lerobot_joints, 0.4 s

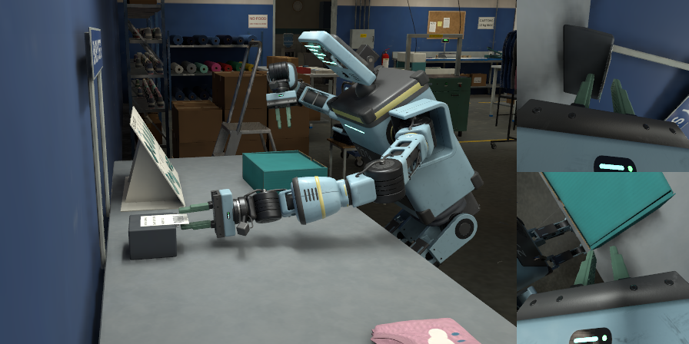R joints 140 68 -76 128 124 -87 -4, 370 -216 189, -1 40 -91, 94 -31 -14, 25. L joints 106 52 -84 66 -35 -15 30, 804 449 74, 100 -2 -8, 8 -1 100, 30. Torso joints 306. Base. Camera 910 1751 515, -21 -95 -24, -98 22 0
{"right_j1.pos": 140.5, "right_j2.pos": 67.8, "right_j3.pos": -76.4, "right_j4.pos": 128.1, "right_j5.pos": 124.2, "right_j6.pos": -86.7, "right_j7.pos": -4.0, "right_grip.pos": 23, "left_j1.pos": 106.0, "left_j2.pos": 52.2, "left_j3.pos": -84.0, "left_j4.pos": 66.1, "left_j5.pos": -35.0, "left_j6.pos": -14.6, "left_j7.pos": 29.6, "left_grip.pos": 28, "t1.pos": 306.3, "forward.pos": 0.0, "left.pos": 0.0, "turn_left.pos": 0.0}

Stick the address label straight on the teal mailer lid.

{"right_j1.pos": 140.5, "right_j2.pos": 67.8, "right_j3.pos": -76.4, "right_j4.pos": 128.0, "right_j5.pos": 124.2, "right_j6.pos": -86.7, "right_j7.pos": -4.0, "right_grip.pos": 23, "left_j1.pos": 106.0, "left_j2.pos": 51.8, "left_j3.pos": -83.7, "left_j4.pos": 65.3, "left_j5.pos": -35.2, "left_j6.pos": -14.2, "left_j7.pos": 29.6, "left_grip.pos": 28, "t1.pos": 306.3, "forward.pos": -0.2, "left.pos": -0.2, "turn_left.pos": 0.0}
